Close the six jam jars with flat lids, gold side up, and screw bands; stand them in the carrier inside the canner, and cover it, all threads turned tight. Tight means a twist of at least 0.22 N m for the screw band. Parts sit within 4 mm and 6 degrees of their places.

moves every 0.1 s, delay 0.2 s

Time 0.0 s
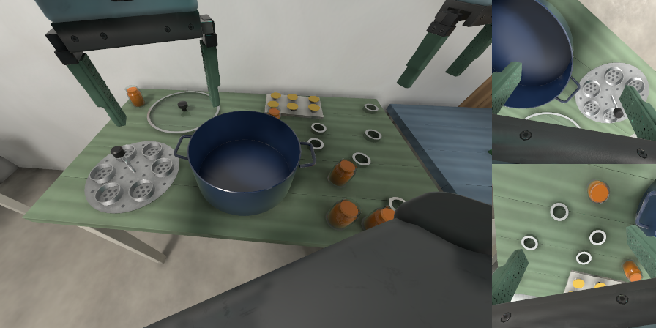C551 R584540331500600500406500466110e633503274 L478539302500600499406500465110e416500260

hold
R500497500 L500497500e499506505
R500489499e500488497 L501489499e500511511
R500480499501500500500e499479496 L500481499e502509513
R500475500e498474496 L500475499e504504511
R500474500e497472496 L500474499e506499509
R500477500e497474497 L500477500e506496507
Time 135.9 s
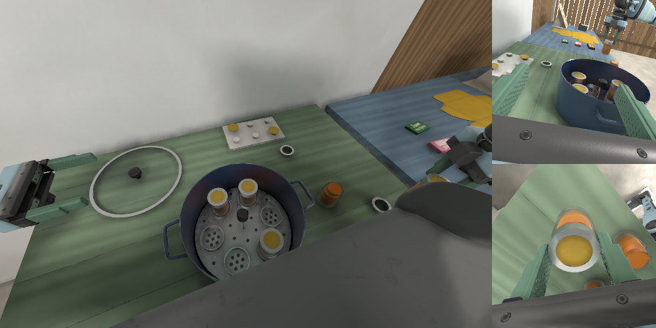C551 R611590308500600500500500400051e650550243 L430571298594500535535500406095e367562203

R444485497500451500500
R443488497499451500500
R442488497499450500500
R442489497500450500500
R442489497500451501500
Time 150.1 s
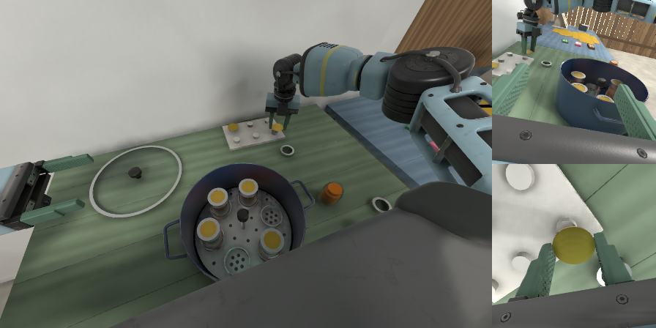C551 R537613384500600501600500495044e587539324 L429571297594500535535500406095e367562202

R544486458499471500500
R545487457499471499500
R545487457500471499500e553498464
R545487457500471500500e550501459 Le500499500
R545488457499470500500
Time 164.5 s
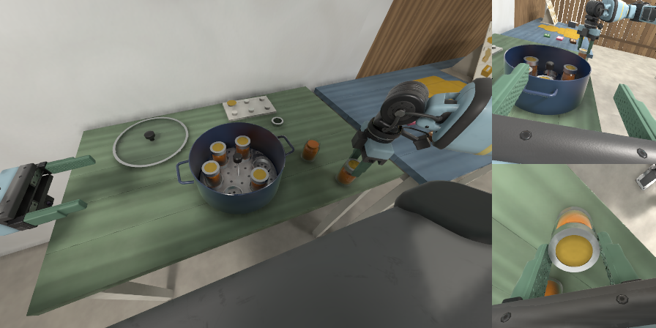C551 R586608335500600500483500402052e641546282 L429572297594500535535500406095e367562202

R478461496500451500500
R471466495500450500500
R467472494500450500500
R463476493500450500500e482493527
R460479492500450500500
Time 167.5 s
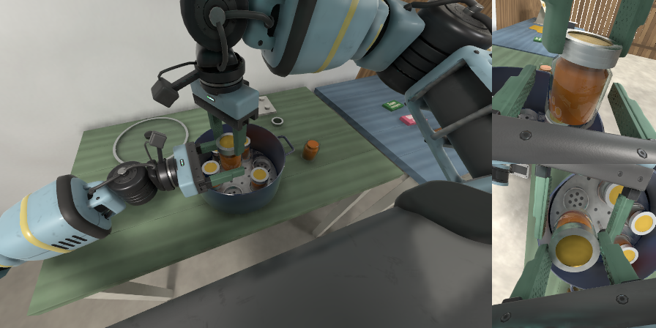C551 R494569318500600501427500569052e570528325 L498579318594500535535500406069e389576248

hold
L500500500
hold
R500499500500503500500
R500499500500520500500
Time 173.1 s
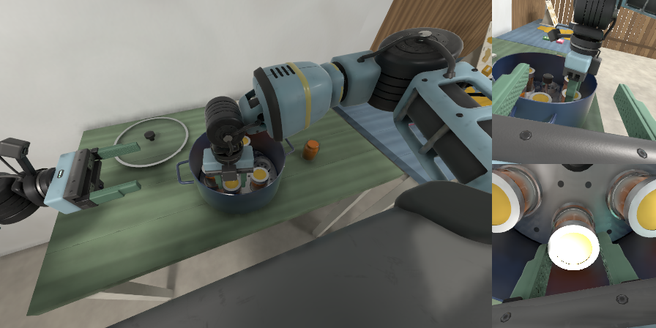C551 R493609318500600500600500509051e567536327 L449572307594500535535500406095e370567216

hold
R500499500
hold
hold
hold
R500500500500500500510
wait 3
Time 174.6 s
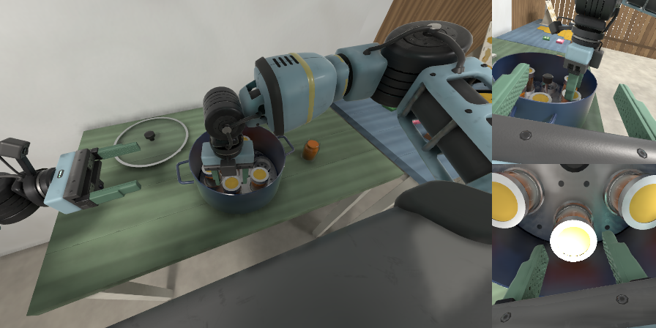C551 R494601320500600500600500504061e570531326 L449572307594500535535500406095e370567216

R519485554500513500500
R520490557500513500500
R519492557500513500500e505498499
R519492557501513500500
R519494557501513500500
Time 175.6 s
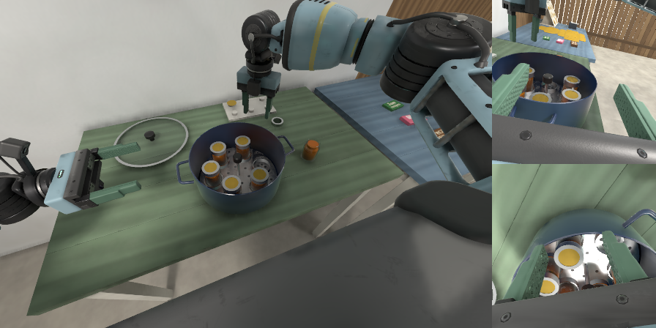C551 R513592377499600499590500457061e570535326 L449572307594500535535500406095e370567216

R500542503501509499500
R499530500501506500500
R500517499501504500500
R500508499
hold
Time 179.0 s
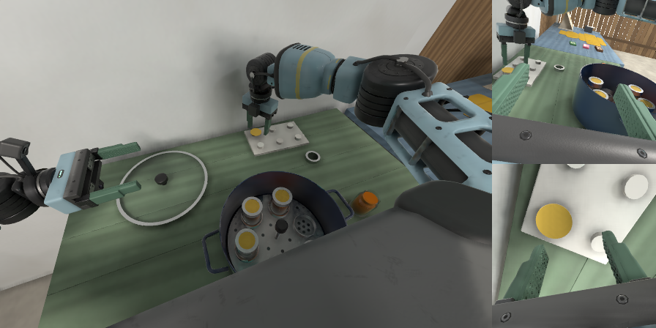C551 R514613382500600500582500442061e567545327 L449572307594500535535500406095e370567216

hold
R497502511
R494505520
R494511515
R497514506
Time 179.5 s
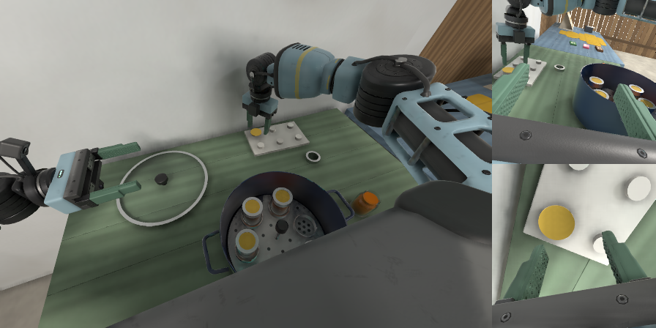C551 R514614385500600500582500442061e561547327 L449572307594500535535500406095e370567216

R500510502
hold
hold
hold
R501505501
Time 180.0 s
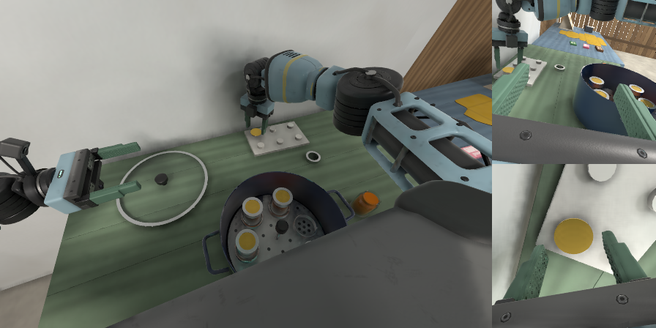C551 R513618388500600500582500443061e558550326 L449572307594500535535500406095e370567216

R502510502
R501511502
R500508501
hold
R500501500
R500500500500500500480
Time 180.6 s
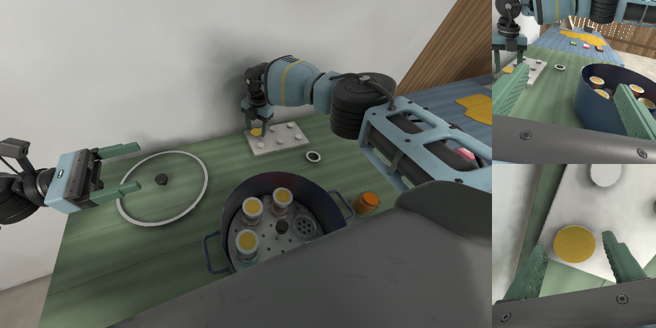C551 R513622388500600500582500442061e556552326 L449572307594500535535500406095e370567216

hold
hold
hold
R500500500500500500496
hold
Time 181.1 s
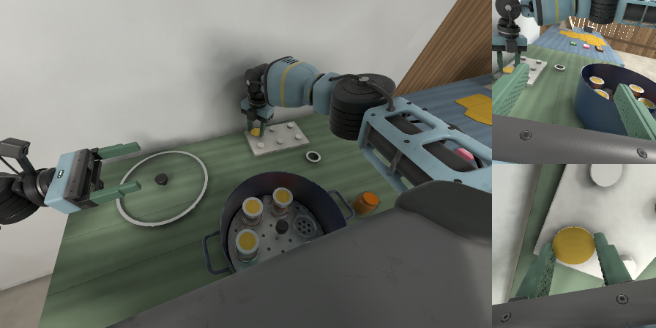C551 R513622388500600500582500442044e556552326 L449572307594500535535500406095e370567216

hold
R501489496500493500500 L497500499
R501479491500484500500 L493500497
R503476482500476500500 L491500496
R504480471500471500500 L491500496
R505481465500468500500 L491500496
R505480459499462500500 L488500495
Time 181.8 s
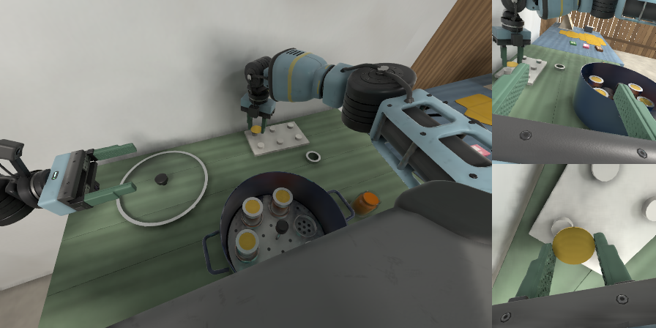C551 R514614383500600501594500466044e568545327 L447572306594500535535500406095e370567213

R506478452499455500500 L483500493
R506477447499452500500e534482493 L479500492
R506477445499451500500 L478500491
R506478444499450500500 L478500491
R506478444499450500500 L479500491
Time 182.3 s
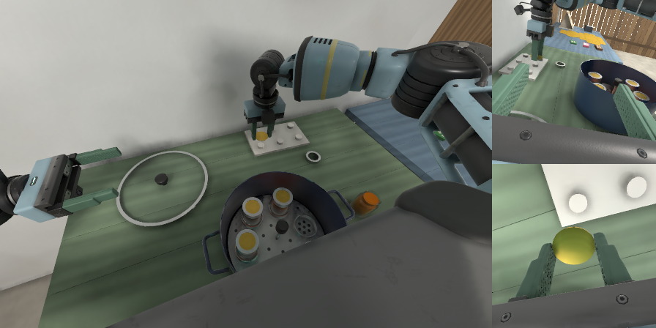C551 R517603358500600501590500543044e587536324 L438572302594500535535500406095e368565207

R505477445500450500500 L481500492
R504477445500450500500e513487494 L483500493
R504478445499450499500 L485500494
R503480444499450499500 L487500495
R503487448499454500500 L489500496
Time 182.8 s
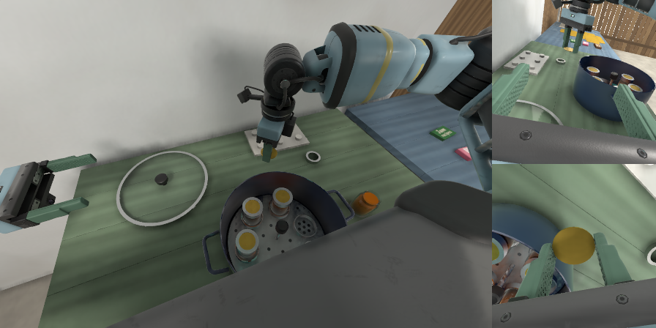C551 R520591328499600501519499598044e597530320 L428572298594500535535500406095e367563202

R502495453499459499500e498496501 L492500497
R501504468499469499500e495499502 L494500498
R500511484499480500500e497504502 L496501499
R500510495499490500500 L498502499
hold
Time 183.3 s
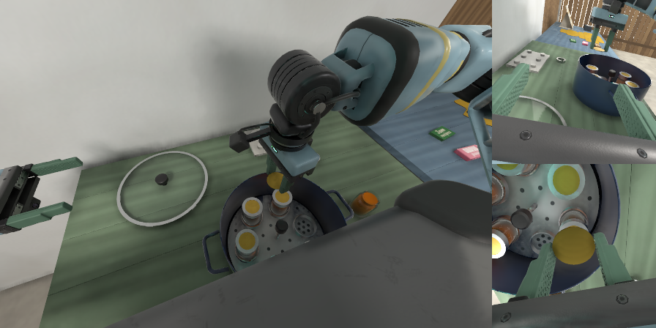C551 R521588305500600501449499586044e596530320 L423573296594500535535500406095e367562200

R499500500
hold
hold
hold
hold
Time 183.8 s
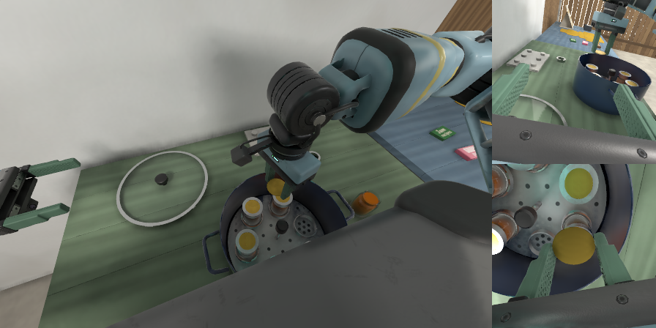C551 R521589305500600500444500583044e596530321 L422572296594500535535500406095e367562200

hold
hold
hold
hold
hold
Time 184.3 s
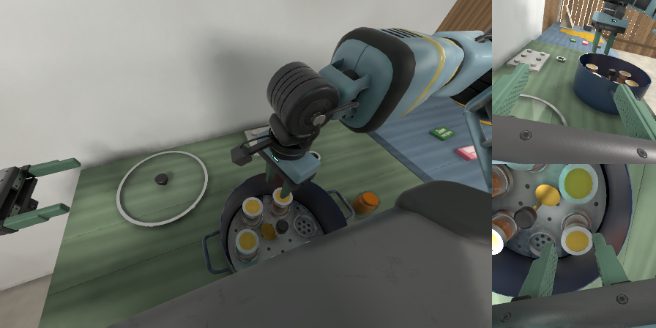C551 R521589305500600500444500583040e596530320 L422572296594500535535500406095e367562200

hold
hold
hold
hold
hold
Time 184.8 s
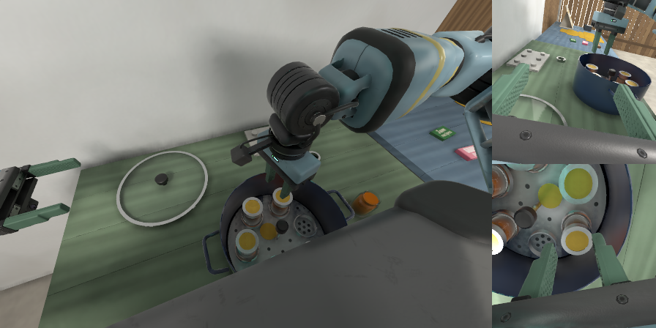C551 R520589305500600500444500583040e596530320 L422572296594500535535500406095e367562200

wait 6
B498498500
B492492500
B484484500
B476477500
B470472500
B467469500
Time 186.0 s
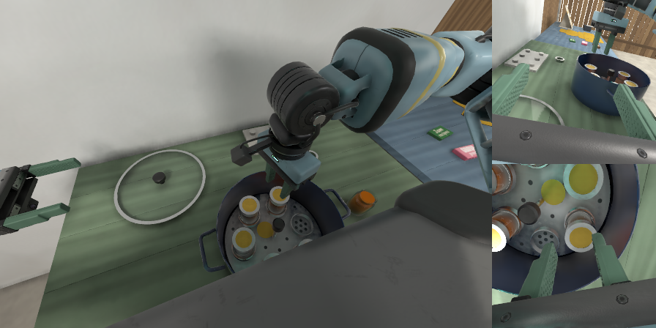C551 R521589305500600500445500583040e599530319 L423573296594499535535500406095e370562199

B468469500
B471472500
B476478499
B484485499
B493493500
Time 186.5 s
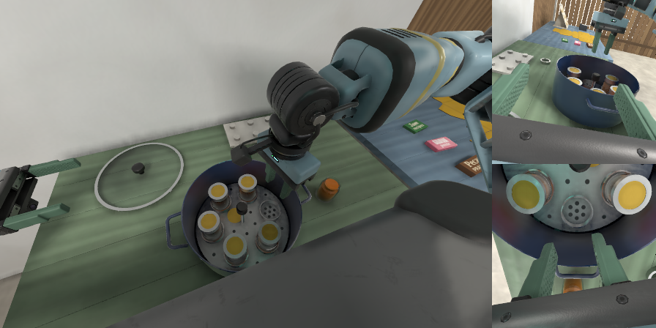C551 R520589305500600500444500583040e597530320 L422572296594500535535500406095e368562199

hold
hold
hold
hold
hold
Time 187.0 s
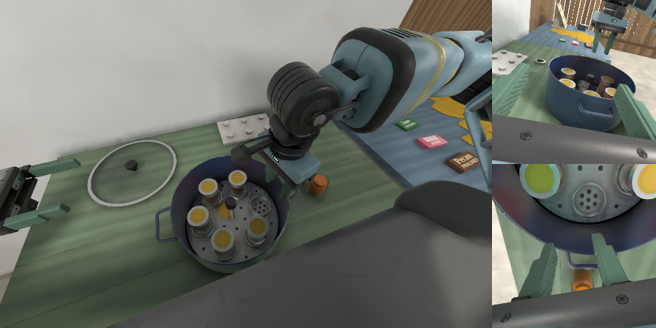C551 R521589305500600500444500583040e596530320 L422573296594500535535500406095e367562200

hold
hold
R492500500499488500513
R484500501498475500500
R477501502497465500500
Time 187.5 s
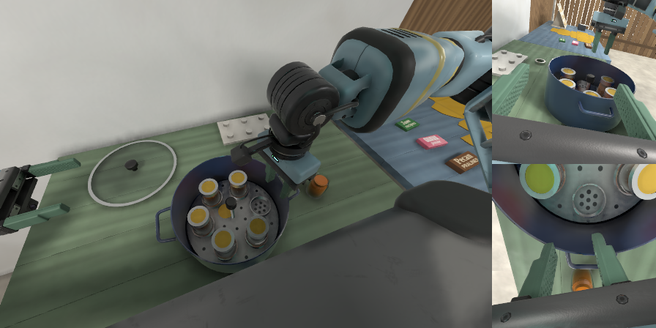C551 R520589305500600500443500582040e595531321 L422572296594500535535500406095e367562200

R474501502497459500500e471502508
R472501501497455501500e470501507
R472502501496454501500
R472504502496455500500
R472506502497455500500
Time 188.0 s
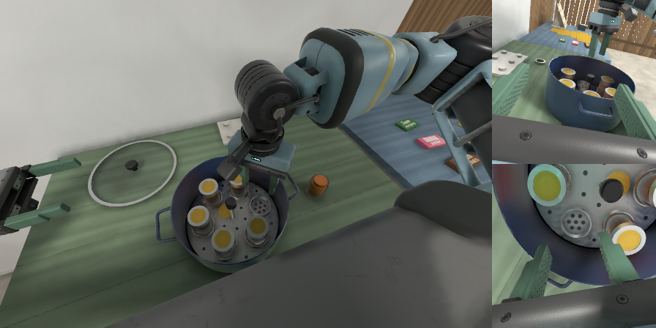C551 R507591306502600495403503524053e580533325 L422573296594500535535500406095e367562200

R471506502497454501500
R473508502497455501500
R477511502497461500500e473508501
R481513502498468500500e477506500
R487514501499479500500
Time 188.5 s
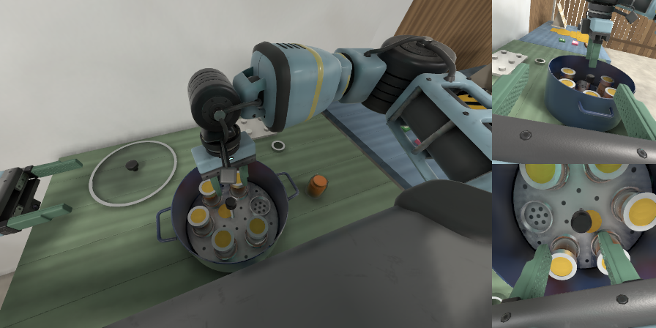C551 R492594307507599492417502444053e562539327 L422573296594500535535500406095e367562200

R493512501499489501500
R498508500
R500503500500499500500
hold
hold
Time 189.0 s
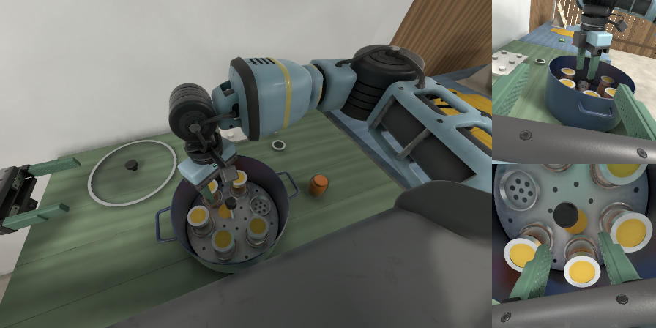C551 R487599307509599492436500423053e558541326 L422572296594500535535500406095e367562200

R501512500
R502526500
R502535500
R500536500
R500533500
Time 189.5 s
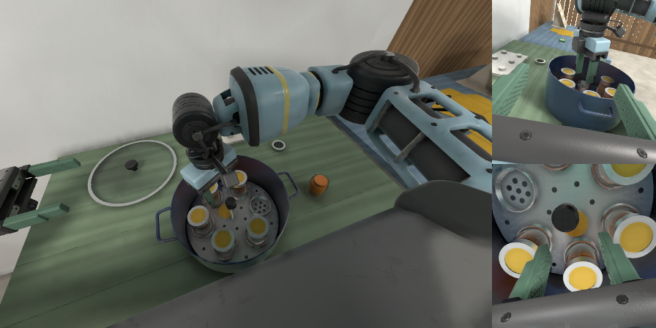C551 R488606307510599493436501423053e558546326 L422572296594500535535500406095e367562200

R500526500
R500519500
R499512500
R500506500
hold
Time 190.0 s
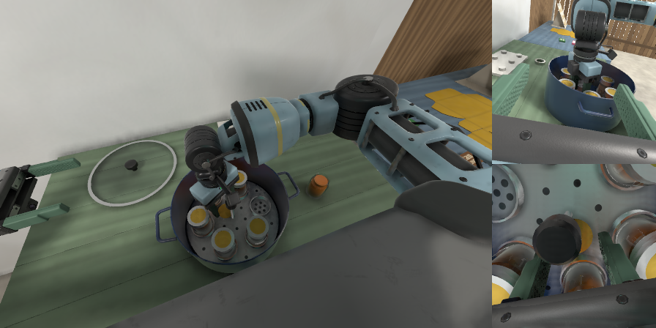C551 R488621307510599493436501423053e557553326 L422572296594500535535500406095e367562200

hold
hold
R500505500
R500510500
R500511500
R499507500
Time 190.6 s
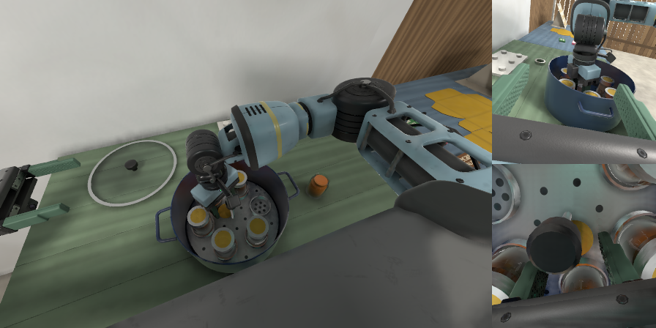C551 R488623307510599493436501423053e557555326 L422572296594500535535500406095e367562200

hold
R500501500
R500500500500500501488
hold
R500500500500500500500
